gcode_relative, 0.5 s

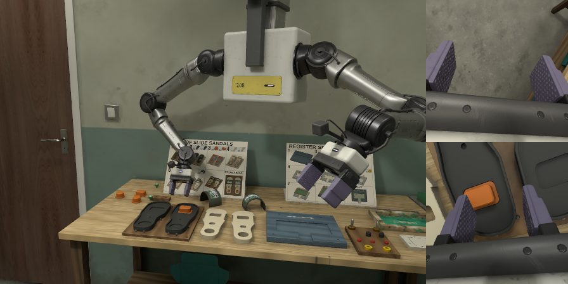R 192 -299 99, 54 15 -83, 25 -97 -2, 59. L 565 375 355, 45 -45 -77, -71 -71 0, 94. Base. Camera 1224 532 576, -83 -53 -19, -54 84 1

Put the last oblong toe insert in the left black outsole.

T1 G91 G1 X-24.9 Y-119.5 Z-7.5 A-2.3 B4.1 C-31.2 S55.8
